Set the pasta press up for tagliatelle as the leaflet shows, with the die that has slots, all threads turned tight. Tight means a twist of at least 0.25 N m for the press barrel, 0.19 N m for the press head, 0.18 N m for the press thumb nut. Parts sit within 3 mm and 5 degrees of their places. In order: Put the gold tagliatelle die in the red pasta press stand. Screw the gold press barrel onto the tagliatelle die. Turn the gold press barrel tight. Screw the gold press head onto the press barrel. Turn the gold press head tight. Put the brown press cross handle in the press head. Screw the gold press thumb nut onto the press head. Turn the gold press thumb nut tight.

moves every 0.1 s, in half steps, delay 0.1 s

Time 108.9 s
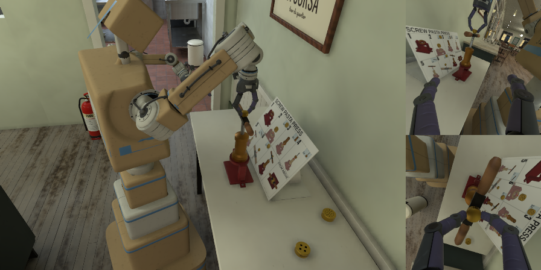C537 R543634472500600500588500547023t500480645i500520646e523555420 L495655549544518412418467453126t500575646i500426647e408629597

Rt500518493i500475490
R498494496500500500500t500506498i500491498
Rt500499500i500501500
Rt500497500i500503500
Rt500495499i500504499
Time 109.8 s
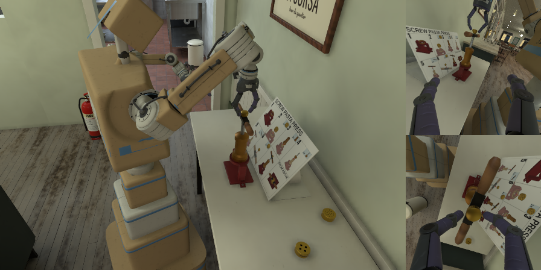C537 R543634472500600500588500547038t500473646i500527646e523555420 L495655549544518412418467453126t500575646i500426647e408629597

R498498496500468500500
R498498496500438500500
R498498496500416500500e486486507
R498496498500402500500
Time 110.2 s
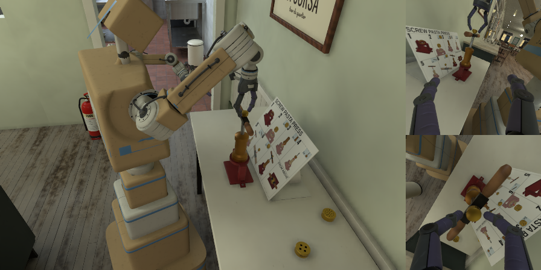C537 R543634471500600500568500573039t500472646i500527646e522554420 L495655549544518412418467453126t500575646i500426647e408629597

R498496498500396500500
R498498496500398500500
R498498496500398500500e498498504
R498498496502396500500
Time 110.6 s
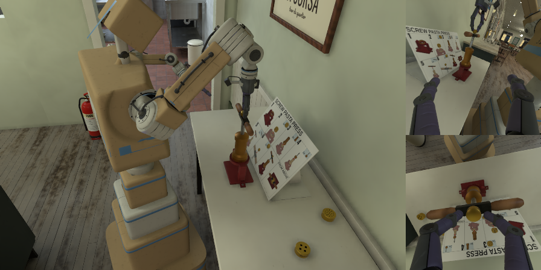C537 R543633472500600500498500600039t500472646i500527646e519551421 L495655549544518412418467453126t500575646i500426647e408629597

R500498496502394500500e504504502
R498498498500394500500
R498498498500398498500e503506508
R498498498500396498500
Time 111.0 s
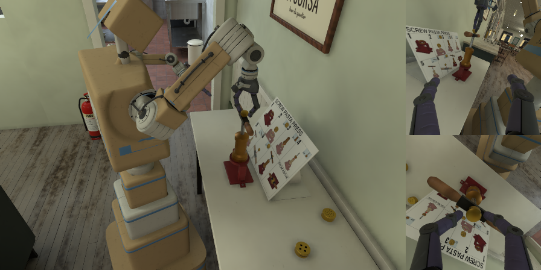C537 R543634472500600500427500568039t500472646i500527646e518550420 L495655549544518412418467453126t500575646i500426647e408629597

R498498496500394500500e502504506
R498498496500394500500e504504506
R498500496500396500500
R498500496500396500500e502504506
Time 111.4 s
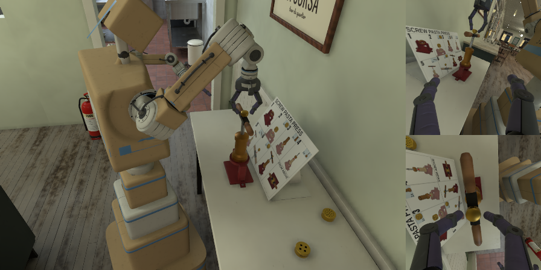C537 R543634472500600500400500495039t500472646i500527646e519551420 L495655549544518412418467453126t500575646i500426647e408629597

R498498498500396500500
R498498498500398498500e502504504
R498498496500394498500
R498498496500394500500e502502504
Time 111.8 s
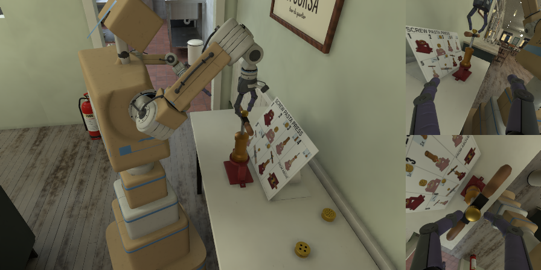C537 R543634472500600500434500425039t500472646i500527646e519551421 L495655549544518412418467453126t500575646i500426647e408629597

R498498496500398500500
R500500496500398500500e502502504
R498500498500396500500e506508502
R498498498502394500500
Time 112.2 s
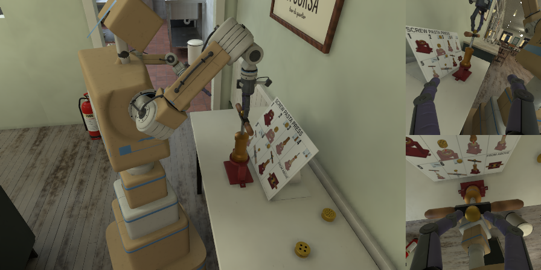C537 R543634471500600500507500400039t500472646i500527646e518550421 L495655549544518412418467453126t500575646i500426647e408629597

R498498496500396500500e502502504
R498498496500394500500e504506506
R498500498500394500500
R500500498500400500500
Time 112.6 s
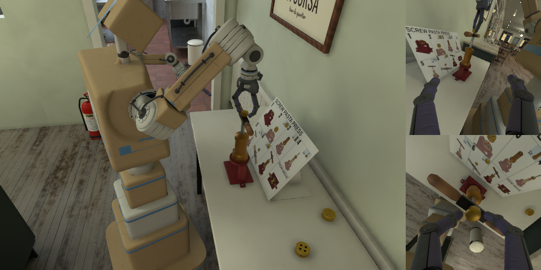C537 R543634472500600500576500435039t500472646i500527646e519551420 L495655549544518412418467453126t500575646i500426647e408629597

R498500498500410500500
R498500496502432500500
R498500496502460500500
R500498496500488500500
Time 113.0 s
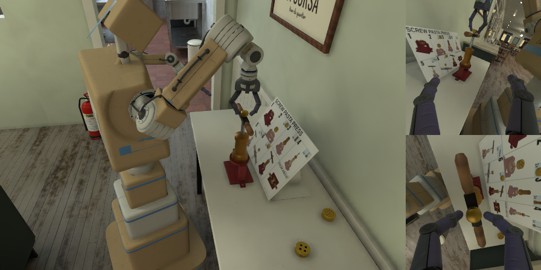C537 R543635472500600500599500489039t500472646i500527646e517549421 L495655549544518412418467453126t500575646i500426647e408629597

hold
hold
Rt500504500i500495500
hold
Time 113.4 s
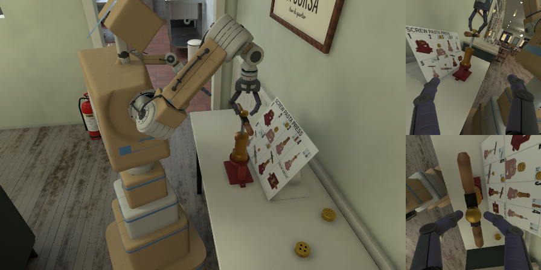C537 R543635472500600500600500491038t500472646i500527646e516549421 L495655549544518412418467453126t500575646i500426647e408629597

R498498496t500504500i500495500
Rt500504500i500495500
Rt500504500i500495500
Rt500504500i500499500
Rt500504499i500492498
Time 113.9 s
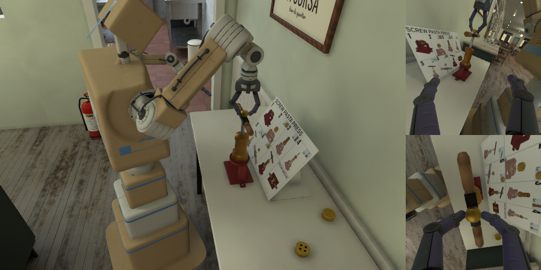C537 R543635472500600500600500491027t500478646i500522647e516549421 L495655549544518412418467453126t500575646i500426647e408629597

Rt500513495i500479492
Rt500521491i500468484
Rt500522490i500466483
R498498498500506500500t500523490i500466483
R498496498500532500500
R498496498500562500500
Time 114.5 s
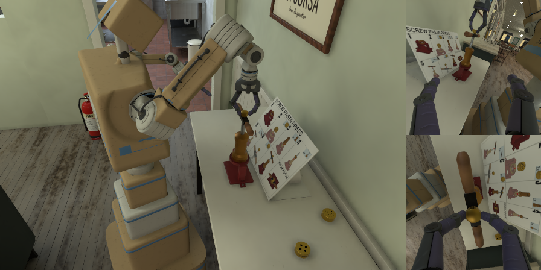C537 R543635472500600500599500490023t500480645i500520646e516549421 L495655549544518412418467453126t500575646i500426647e408629597

R498496496500584500500
R498496498500598500500
R498496498502602500500
R498496498500606500500
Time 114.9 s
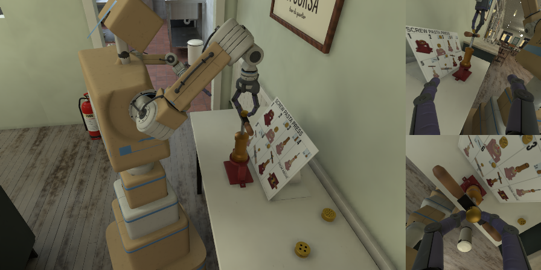C537 R543635472500600500577500436023t500480645i500520646e519551421 L495655549544518412418467453126t500575646i500426647e408629597

R498496498500606500500
R498496498500604500500
R498496496500604500500e506508504
R498496496500604500500
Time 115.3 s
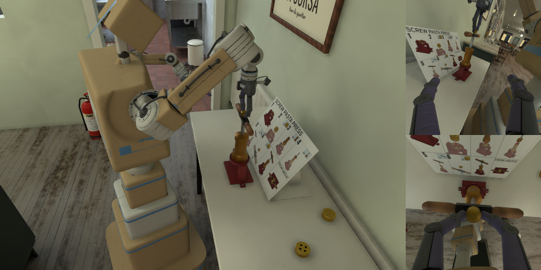C537 R543635472500600500508500400023t500480645i500520646e523555420 L495655549544518412418467453126t500575646i500426647e408629597

R498496496500604500500e500500506
R498496496500602500500e494494508
R498496496500604500500
R498496496500604500500e500502506
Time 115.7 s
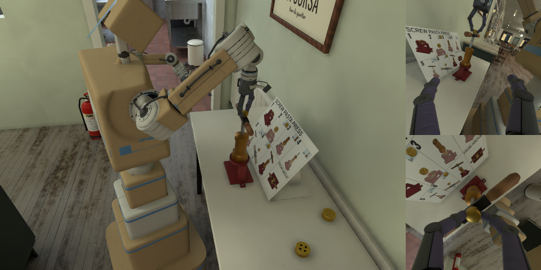C537 R543635472500600500434500425023t500480645i500520646e523555420 L495655549544518412418467453126t500575646i500426647e408629597

R498496496500604500500e498498506
R498496496500604500500e498498506
R498498496500606500500
R498496496500604500500e500502506
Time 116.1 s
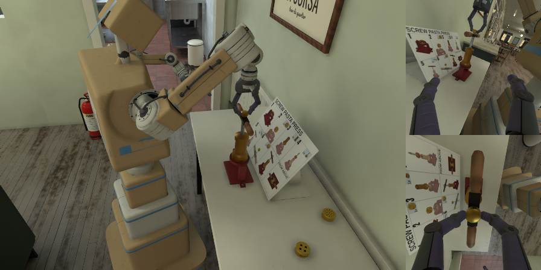C537 R543635472500600500400500494023t500480645i500519646e523555420 L495655549544518412418467453126t500575646i500426647e408629597

R498496496500604500500
R498496496500602500500e498500506
R498496496502604500500e498498504
R496496496500604500500e498498504
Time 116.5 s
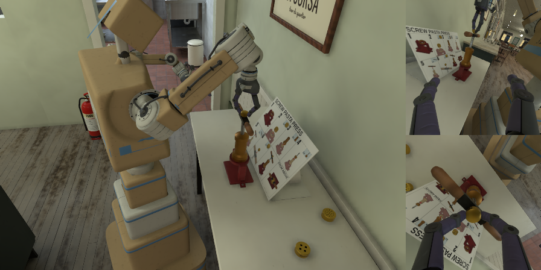C537 R543635472500600500426500567023t500480645i500520646e523555420 L495655549544518412418467453126t500575646i500426647e408629597

R498496496500604500500e500502506
R498496496500606500500e500502506
R496496496502604500500e498500504
R496496496502604500500e500500504
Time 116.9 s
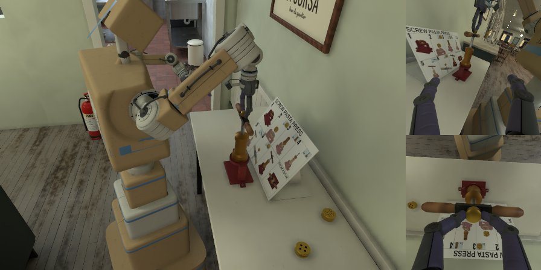C537 R543635472500600500495500600023t500480645i500520646e523555420 L495655549544518412418467453126t500575646i500426647e408629597

R498496496500606500500e500502506
R498496498500602502500e501504508
R496496498500588500500
R498496496502568500500
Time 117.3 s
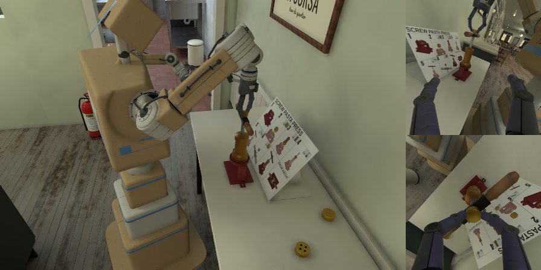C537 R543635472500600500568500574023t500480645i500520646e523555420 L495655549544518412418467453126t500575646i500426647e408629597

R498496496502538500500
R498496498500512500500
hold
hold
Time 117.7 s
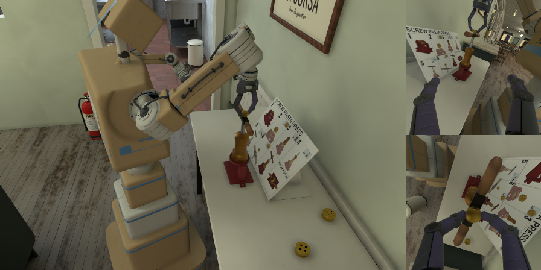C537 R543635472500600500587500548023t500480645i500520646e524557420 L495655549544518412418467453126t500575646i500426647e408629597

Rt500512496i500482493
Rt500501500i500499500
Rt500498500i500502500
Rt500496500i500504500
R498498496t500494500i500506500
Rt500494500i500506500
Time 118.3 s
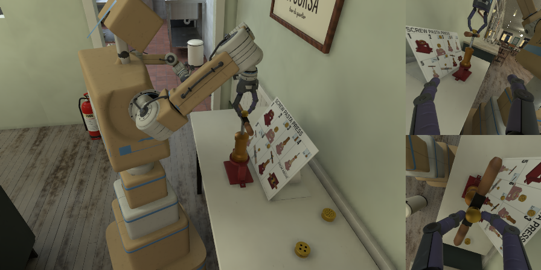C537 R543635472500600500587500549029t500477646i500522647e524557420 L495655549544518412418467453126t500575646i500426647e408629597

Rt500497500i500504500
hold
R498498496500484500500
R498496496500454500500e492490505
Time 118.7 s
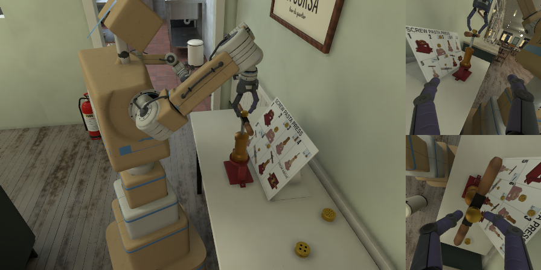C537 R543635472500600500587500549039t500472646i500528647e524557420 L495655549544518412418467453126t500575646i500426647e408629597

R498496498500426500500
R498496498500408500500
R498498496500398500500
R498496496502398500500e484484505
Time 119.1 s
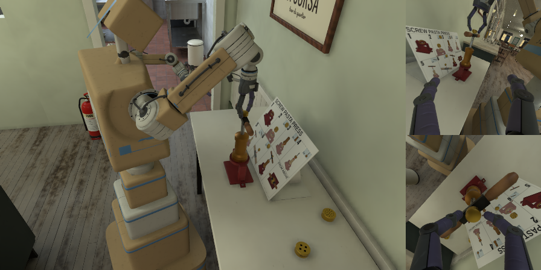C537 R543635472500600500552500585039t500472646i500528647e522554420 L495655549544518412418467453126t500575646i500426647e408629597

R498496496502396500500
R498496496500398500500e494496506
R498498498500394500500
R498498498500394500500e500502506
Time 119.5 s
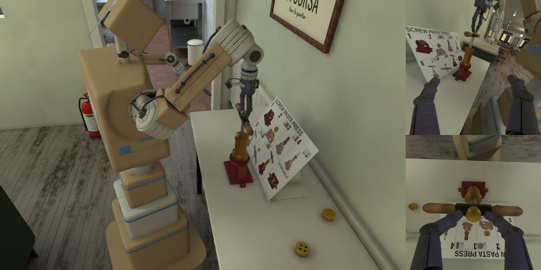C537 R543634472500600500477500597039t500472646i500528647e519551420 L495655549544518412418467453126t500575646i500426647e408629597

R498498496500396498500e504504504
R498498496500398500500
R498498498500396500500e500504506
R498498498500396500500
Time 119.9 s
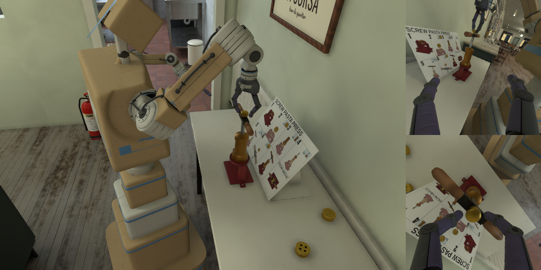C537 R543634472500600500414500552039t500472646i500528647e519551421 L495655549544518412418467453126t500575646i500426647e408629597

R498498496500398500500e500502504
R498496496500398500500
R498498496500396500500e502502504
R498498498502398498500e508506503
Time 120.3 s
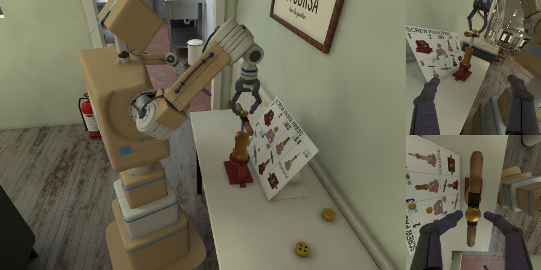C537 R543634472500600500403500475039t500472646i500528647e518551421 L495655549544518412418467453126t500575646i500426647e408629597

R500498498502396500500
R498498496500398500500e500504506
R498498496500396498500
R498500496500398500500e502504504
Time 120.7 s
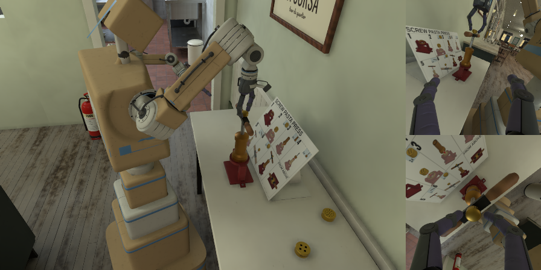C537 R543634472500600500450500414039t500472646i500528647e519551421 L495655549544518412418467453126t500575646i500426647e408629597

R498498498500398500500e508506505
R500498498500396500500
R498498496500398500500e502504504
R496498496502396500500
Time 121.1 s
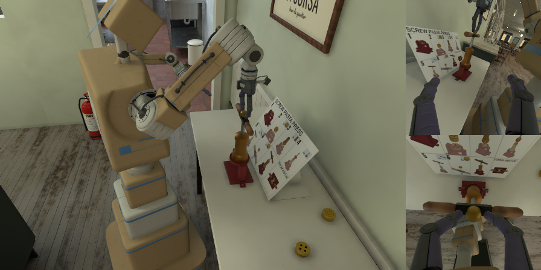C537 R543634472500600500525500403039t500472646i500528647e519551421 L495655549544518412418467453126t500575646i500426647e408629597

R498500496502396500500e500502504
R500498498500394500500
R500500498500408500500
R498500496500422498500
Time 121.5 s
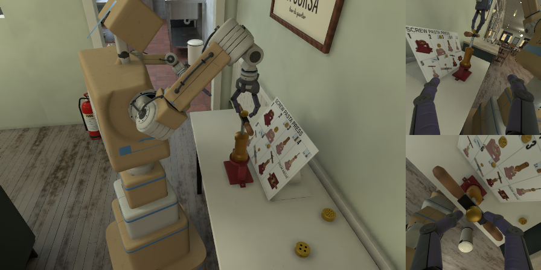C537 R543635472500600500587500451039t500472646i500528647e518550421 L495655549544518412418467453126t500575646i500426647e408629597

R498498496500444500500
R498498496500476500500
hold
hold
